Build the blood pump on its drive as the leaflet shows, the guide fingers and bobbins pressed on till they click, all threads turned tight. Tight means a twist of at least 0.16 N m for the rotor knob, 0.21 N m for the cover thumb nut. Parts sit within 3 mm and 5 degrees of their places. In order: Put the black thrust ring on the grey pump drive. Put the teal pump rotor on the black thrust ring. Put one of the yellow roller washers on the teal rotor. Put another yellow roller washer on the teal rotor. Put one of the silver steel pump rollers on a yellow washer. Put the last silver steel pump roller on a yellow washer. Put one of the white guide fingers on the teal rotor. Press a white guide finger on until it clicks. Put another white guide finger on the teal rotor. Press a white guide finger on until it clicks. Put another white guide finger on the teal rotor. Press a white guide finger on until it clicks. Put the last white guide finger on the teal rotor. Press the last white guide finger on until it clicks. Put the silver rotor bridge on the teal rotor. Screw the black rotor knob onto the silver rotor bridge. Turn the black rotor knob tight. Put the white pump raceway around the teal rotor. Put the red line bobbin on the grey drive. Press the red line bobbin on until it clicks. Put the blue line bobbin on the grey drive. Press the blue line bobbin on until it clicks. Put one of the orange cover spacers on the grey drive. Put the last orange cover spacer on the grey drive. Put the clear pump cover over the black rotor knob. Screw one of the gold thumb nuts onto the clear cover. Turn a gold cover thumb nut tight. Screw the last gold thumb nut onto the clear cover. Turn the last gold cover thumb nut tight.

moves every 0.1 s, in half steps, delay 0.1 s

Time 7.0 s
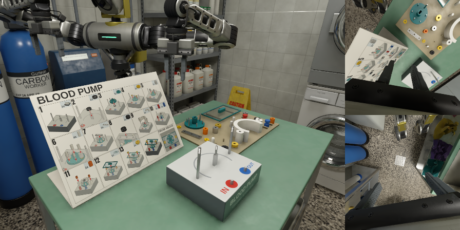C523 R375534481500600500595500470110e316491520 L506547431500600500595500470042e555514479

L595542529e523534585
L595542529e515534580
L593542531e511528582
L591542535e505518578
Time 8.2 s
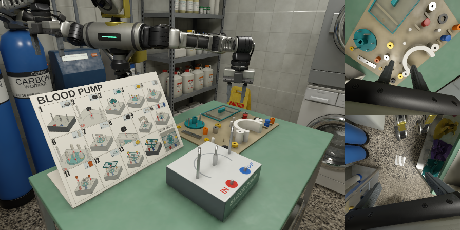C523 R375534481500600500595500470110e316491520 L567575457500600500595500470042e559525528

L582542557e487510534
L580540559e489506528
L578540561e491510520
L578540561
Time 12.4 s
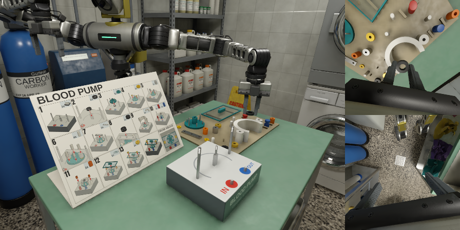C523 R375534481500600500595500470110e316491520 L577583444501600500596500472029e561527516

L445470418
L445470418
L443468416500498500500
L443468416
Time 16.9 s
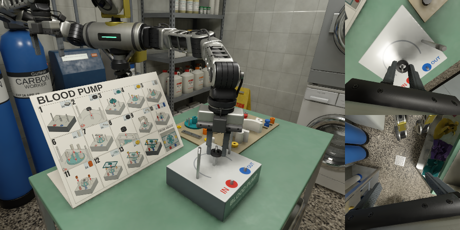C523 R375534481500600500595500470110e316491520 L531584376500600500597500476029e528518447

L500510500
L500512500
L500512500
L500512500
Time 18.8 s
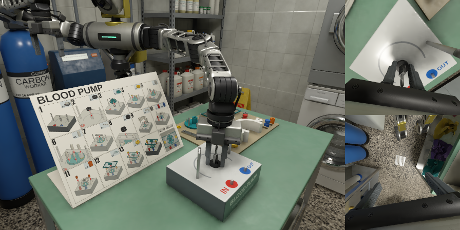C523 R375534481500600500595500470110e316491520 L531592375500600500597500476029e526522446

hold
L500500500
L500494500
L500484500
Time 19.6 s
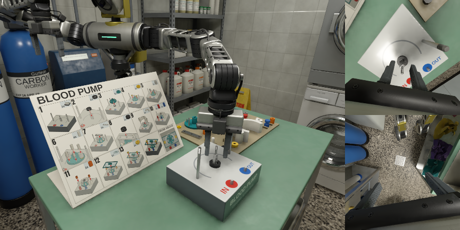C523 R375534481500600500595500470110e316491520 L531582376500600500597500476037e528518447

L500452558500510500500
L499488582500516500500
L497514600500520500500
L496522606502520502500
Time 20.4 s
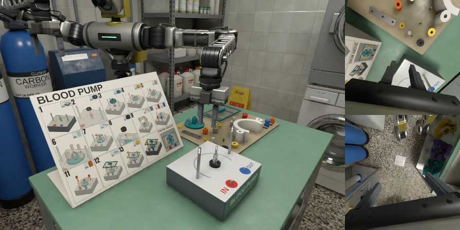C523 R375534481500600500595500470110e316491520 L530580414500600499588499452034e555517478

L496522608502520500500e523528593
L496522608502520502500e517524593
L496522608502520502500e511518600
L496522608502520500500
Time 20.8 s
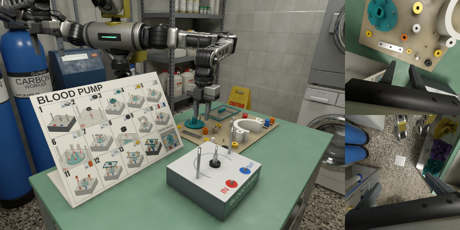C523 R375534481500600500595500470110e316491520 L529584438500600500580500440034e561522500

L496520606500520500500
L496520606500520500500e488502608
L497524596502518500500e481502597
L496530574502514500500e482496573
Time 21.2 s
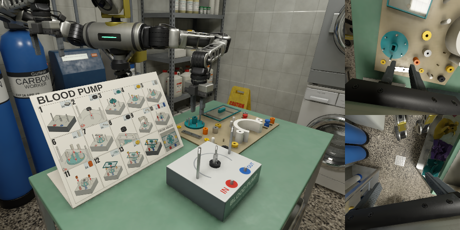C523 R375534481500600500595500470110e316491520 L528589462500600499570499428034e560524523

L498530548502510500500e487494544
L501520520
L500510502
L500506500
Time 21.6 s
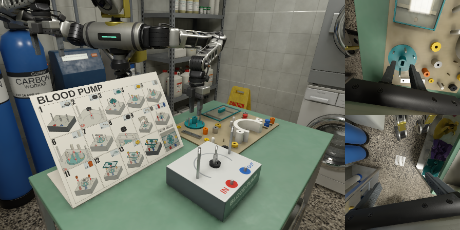C523 R375534481500600500595500470110e316491520 L528594470500600500565500424034e557523534

hold
hold
hold
L500518498
L500534498
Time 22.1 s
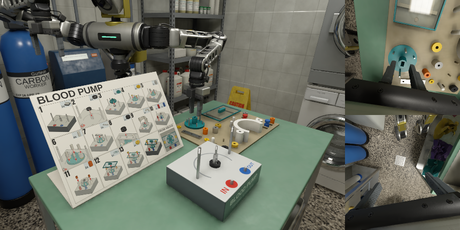C523 R375534481500600500595500470110e315491520 L527595471500600500565500424034e557523534

L500536498
L500532498498500502500e502506494
L500520500e498510500
hold
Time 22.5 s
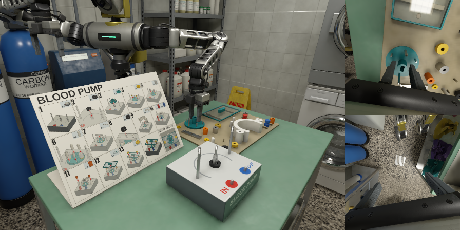C523 R375534481500600500595500470110e316491520 L527602470500600500565500424034e558524531

L500502500
L500500500500500500466
L500500500
hold
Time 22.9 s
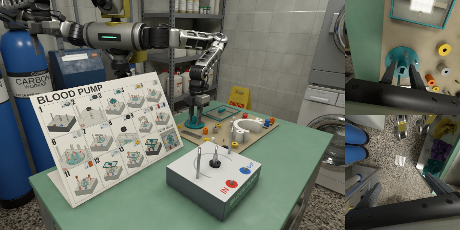C523 R375534481500600500595500470110e316491520 L528603470499600499565500424025e558524531

hold
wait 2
L500488500
L498476498
L491464480
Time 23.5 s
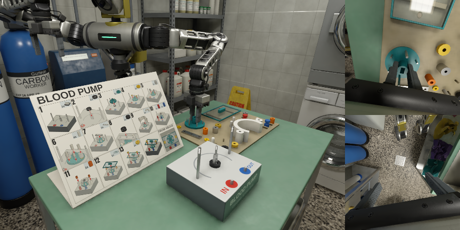C523 R375534481500600500595500470110e316491520 L527602470499600500565500424023e558524532

L485458460500498500500
L480452437e514510432
L479450421500498500500e513508410
L479448415500498500500e511498404
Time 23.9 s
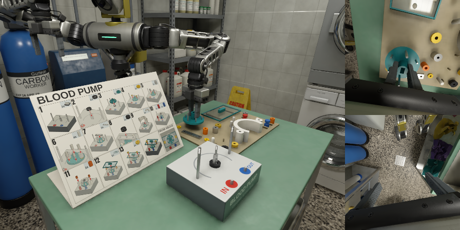C523 R375534481500600500595500470110e316491520 L525593462499600500566500425023e560524523

L481450413500498500500e505492404
L485452410500498500500e497488404
L489456408500498500500
L495466404500496500500
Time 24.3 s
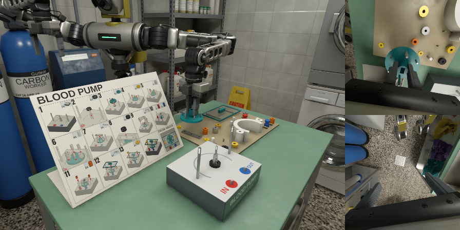C523 R375534481500600500595500470110e316491520 L521582442499600500567501426023e561523502

L499474400
L503478400498498500500
L507478400498498498500
L513480402498498498500
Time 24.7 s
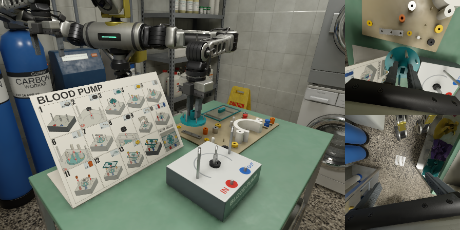C523 R375534481500600500595500470110e316491520 L520576420499600501569501427023e557517482

L517480401498498500500
L521480401498498500500
L525480403500496498500e448480432
L529482407e440478432
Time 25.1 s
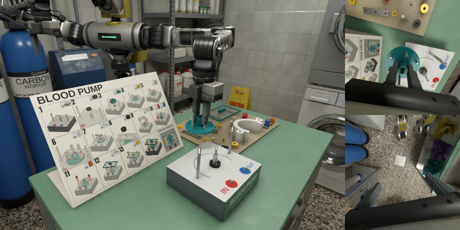C523 R375534481500600500595500470110e316491520 L523571398499600500570501428023e548513466

L531484413
L530496429498498500500
L524510445
L517514469
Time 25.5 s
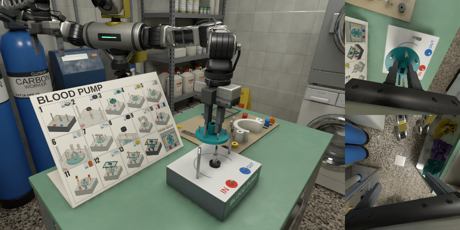C523 R375534481500600500595500470110e316491520 L529568379499600501571501430023e534511451

L508512490
L504506500
L502502502
hold
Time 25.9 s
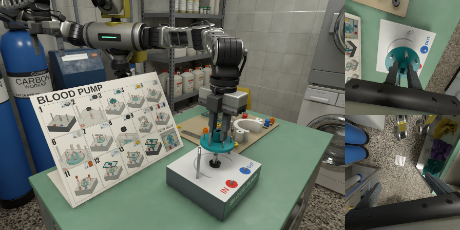C523 R375534481500600500595500470110e316491520 L531571375499600500571500430023e529512447

hold
hold
L502502500
L502506500
L500508500
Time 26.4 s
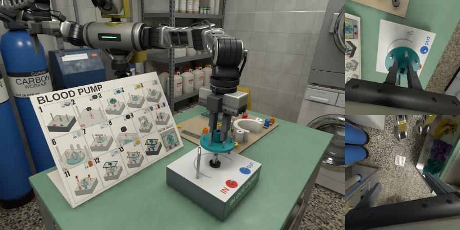C523 R375534481500600500595500470110e316491520 L531571375500600500571500430023e529512448

L498510500
L500510500
L500510500
L500510500
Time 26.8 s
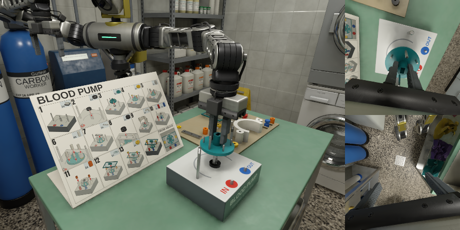C523 R375534481500600500595500470110e316491520 L531573375500600500571500430023e529513447

L500510500
L500510500
L500510500
L500510500
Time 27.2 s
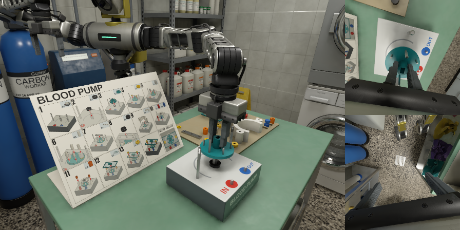C523 R375534481500600500595500470110e316491520 L531576375500600500571500430023e529514447

L500510502
L500510502
L500510500
L500510500
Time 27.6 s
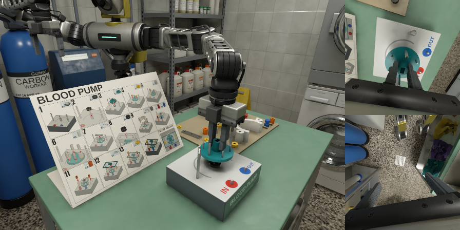C523 R375534481500600500595500470110e316491520 L531578376500600500571500430023e529515447

L500510500
L500510500
L500510500
L500510500
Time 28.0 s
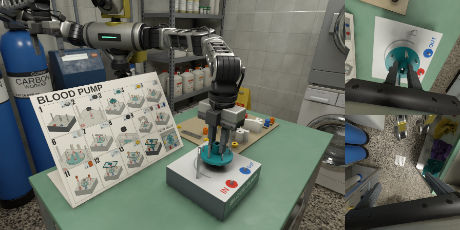C523 R375534481500600500595500470110e316491520 L531581375499600500571500430023e529517447

L500510500
L500510500
L500510500
L500510500
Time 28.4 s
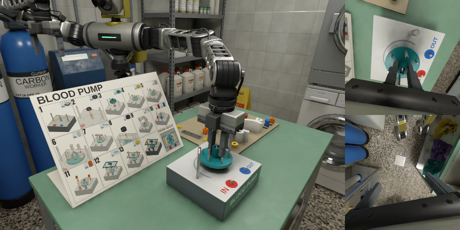C523 R375534481500600500595500470110e316491520 L531583375499600500571500430023e528518447

L500510500
L500510500
L500510500
L500506500
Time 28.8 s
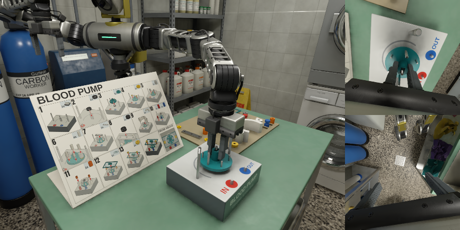C523 R375534481500600500595500470110e316491520 L531585375499600500571500430023e528519447

hold
L500500500500500498500
hold
hold
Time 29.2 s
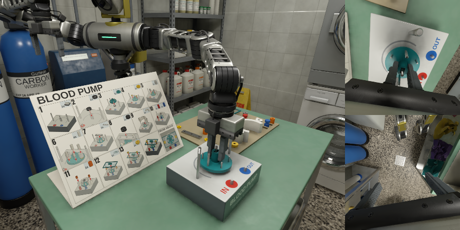C523 R375534481500600500595500470110e316491520 L531586375500600500571500430023e528519447

L500502500500500500510
L500502500500500500507
hold
hold
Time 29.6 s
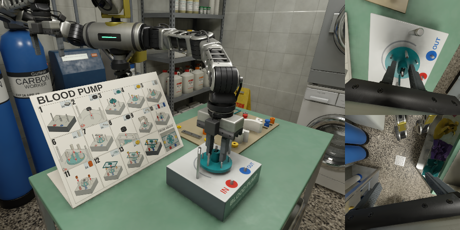C523 R375534481500600500595500470110e316491520 L531586375500600500571500430030e528519447

L500496500
L500478500
L500456502
L500442508
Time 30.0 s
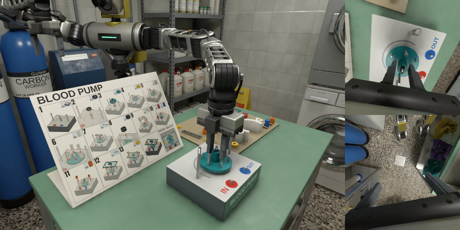C523 R375534481500600500595500470110e316491520 L531583375500600500571500430030e528518447

L501438516e525466521
L501456540498500502500e553470544
L500480568
L497500586498500504500
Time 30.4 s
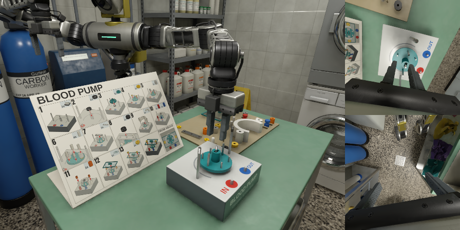C523 R375534480500600500595500470110e316491520 L531572382500600499571499430030e536512452

L491516592498500504500
L489528596498500504500
L489532598498500504500
L487532598498500504500
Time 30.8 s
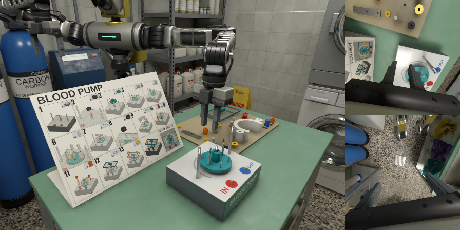C523 R375534481500600500595500470110e315491520 L529576403497600497571500430030e551515471

L483530597498500504500
L479532597498500504500e525522581
L475532595498500504500e521524581
L471530593498500504500
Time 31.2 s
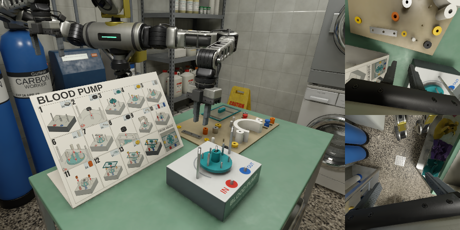C523 R375534481500600500595500470110e316491520 L525583424495600494572500430030e559519490

L469530593498500504500
L467532593498500502500
L463532591498500502500e502508570
L461530589498500504500e498508568
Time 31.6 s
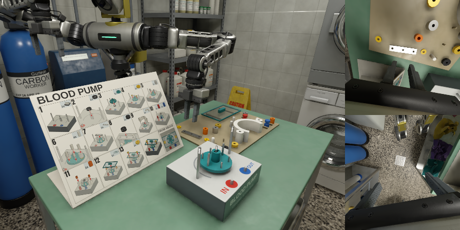C523 R375534481500600500595500470110e316491520 L518590445493599492572499430030e562522507

L461530585498500504500e496502562
L468538569e497496538
L479550543500500502500e500492508
L489546522e504486488
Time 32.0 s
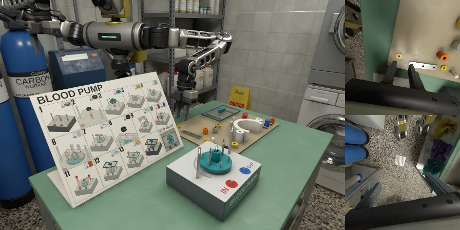C523 R375534481500600500595500470110e316491520 L511598462491599490572500431030e561523519

L496528508e503486482
L500512500e504490488
hold
L500502500
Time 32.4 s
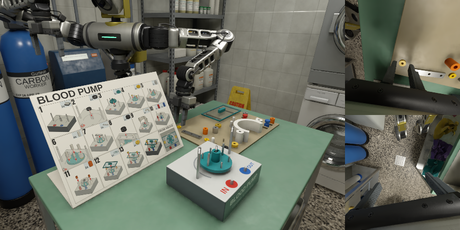C523 R375534481500600500595500470110e316491520 L510603463490599490572500431030e562520516

hold
L500500500
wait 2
L500512500498502500500e500492486
L498522500e501486472
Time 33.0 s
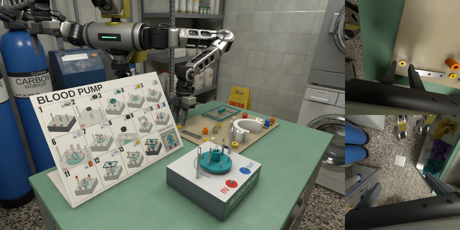C523 R375534481500600500595500470110e316491520 L510604463490599490572500430030e562520516

L498518500e501488476
Le502492486
hold
L500500500
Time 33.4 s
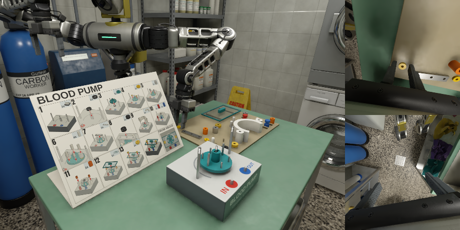C523 R375534481500600500595500470110e316491520 L510607463490599490571500430030e562518511

hold
L500500500500500500470
L500500500
hold
hold
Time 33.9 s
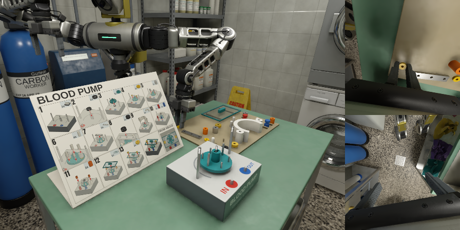C523 R375534481500600500595500470110e316491520 L510607463490599490571500430017e562518511

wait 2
L500488500
L502476498
L507466482
L513460460500498500500
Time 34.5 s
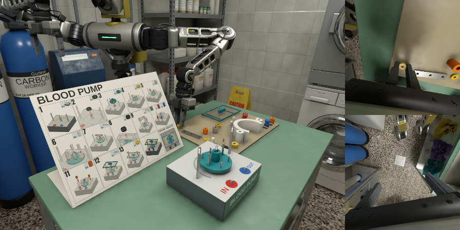C523 R375534481500600500595500470110e316491520 L510604463490599490571500430017e562517513

L522454437500496500500
L528452425500496500500
L529450419500496500500e499512464
L529450415500494500500e499512456
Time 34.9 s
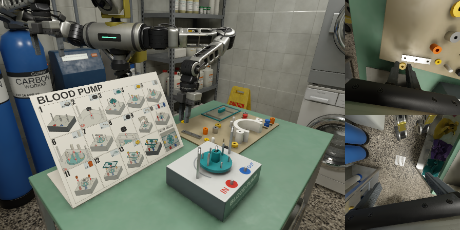C523 R375534481500600500595500470110e316491520 L514594451490599490573500431017e562517510

L527456411500494500500e496506444
L525466409500496500500
L523472405500494500500
L521476403500494498500
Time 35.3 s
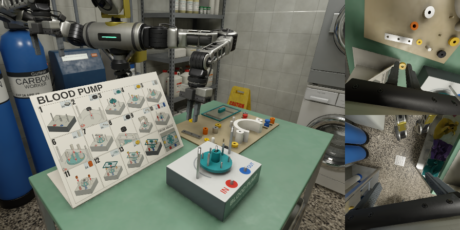C523 R375534481500600500595500470110e316491520 L520585431490599490575501434017e561519498

L517478401498496498500
L513478402498494500500
L511478402498494500500
L509478402500494498500
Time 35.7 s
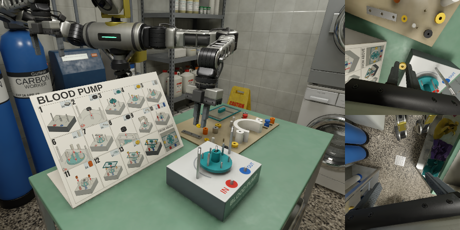C523 R375534481500600500595500470110e316491520 L524579409491599489578501438017e557518481

L505478402500494498500
L505480400498494500500e445488422
L503484402498494500500e435486420
L501490406
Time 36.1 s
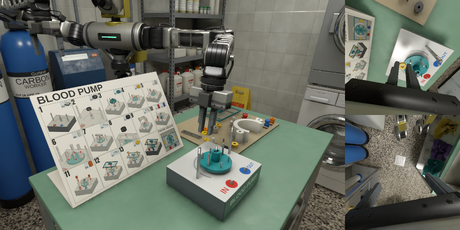C523 R375534481500600500595500470110e315491520 L525575387491599490581501441017e546516463

L497504422498496498500
L498518444
L501520470
L502514490
